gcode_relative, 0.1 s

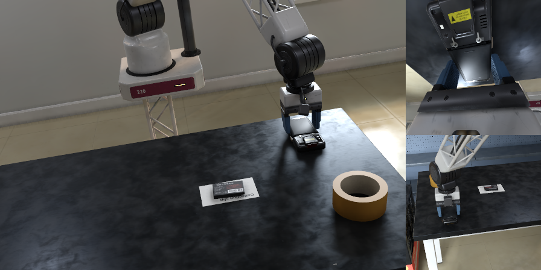R 853 401 28, 0 0 -100, -3 -100 0, 66. Camera 1891 94 636, -87 4 -49, 12 99 -13

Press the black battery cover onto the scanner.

G91 G1 X0.0 Y0.0 Z0.0 A0.0 B0.0 C0.0 S85.2
